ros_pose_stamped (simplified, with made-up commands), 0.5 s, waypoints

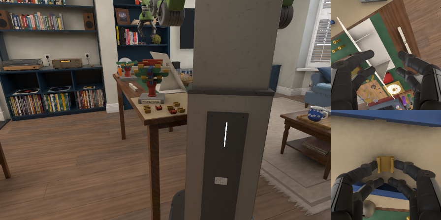R 506 -41 841, 0 0 -100, -60 80 0, 26, tips 18 -21 146, 18 21 146, -18 11 144, -18 -12 144. L 557 459 1200, 1 0 -100, -2 100 0, 43, tips 18 29 146, 18 -30 146, -18 -29 147, -18 29 146. Base. Camera -827 106 1158, 93 16 -33, 16 -99 -1
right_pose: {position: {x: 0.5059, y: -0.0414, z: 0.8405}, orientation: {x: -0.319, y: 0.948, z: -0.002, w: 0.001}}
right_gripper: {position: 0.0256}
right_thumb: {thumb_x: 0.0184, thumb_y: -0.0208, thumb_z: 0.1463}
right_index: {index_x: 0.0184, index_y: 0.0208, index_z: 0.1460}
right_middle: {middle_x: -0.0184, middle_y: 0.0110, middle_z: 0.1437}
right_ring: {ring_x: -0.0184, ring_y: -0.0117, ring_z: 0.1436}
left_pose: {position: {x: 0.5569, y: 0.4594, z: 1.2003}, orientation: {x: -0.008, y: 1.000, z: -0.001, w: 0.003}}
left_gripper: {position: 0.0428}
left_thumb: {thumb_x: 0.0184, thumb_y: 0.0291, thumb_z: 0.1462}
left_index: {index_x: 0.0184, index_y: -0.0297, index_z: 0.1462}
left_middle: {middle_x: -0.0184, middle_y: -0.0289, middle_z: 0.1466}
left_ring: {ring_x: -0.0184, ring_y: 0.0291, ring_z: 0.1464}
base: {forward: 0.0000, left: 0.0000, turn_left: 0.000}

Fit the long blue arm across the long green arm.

right_pose: {position: {x: 0.5145, y: -0.0630, z: 0.8853}, orientation: {x: -0.297, y: 0.955, z: -0.001, w: 0.001}}
right_gripper: {position: 0.0109}
right_thumb: {thumb_x: 0.0184, thumb_y: -0.0162, thumb_z: 0.1449}
right_index: {index_x: 0.0184, index_y: 0.0133, index_z: 0.1446}
right_middle: {middle_x: -0.0184, middle_y: 0.0133, middle_z: 0.1447}
right_ring: {ring_x: -0.0184, ring_y: -0.0141, ring_z: 0.1445}
left_pose: {position: {x: 0.5590, y: 0.4028, z: 1.1765}, orientation: {x: 0.045, y: 0.999, z: -0.002, w: 0.003}}
left_gripper: {position: 0.0316}
left_thumb: {thumb_x: 0.0184, thumb_y: 0.0226, thumb_z: 0.1462}
left_index: {index_x: 0.0184, index_y: -0.0236, index_z: 0.1462}
left_middle: {middle_x: -0.0184, middle_y: -0.0219, middle_z: 0.1466}
left_ring: {ring_x: -0.0184, ring_y: 0.0222, ring_z: 0.1464}
base: {forward: -0.0002, left: 0.0000, turn_left: 0.000}
